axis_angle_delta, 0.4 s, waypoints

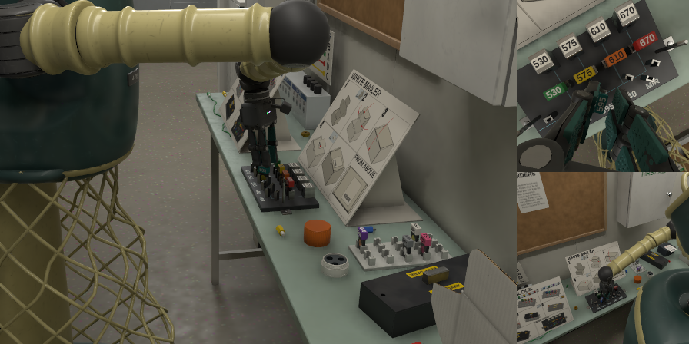R 468 187 936, 16 -7 -98, -37 -93 0, 20. Camera 741 -1325 1532, -17 91 -38, 98 20 2

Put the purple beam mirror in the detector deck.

position: 9.7 -10.3 2.5; rotation: 0.40 -0.12 -0.91 16.7; gripper: 2.7
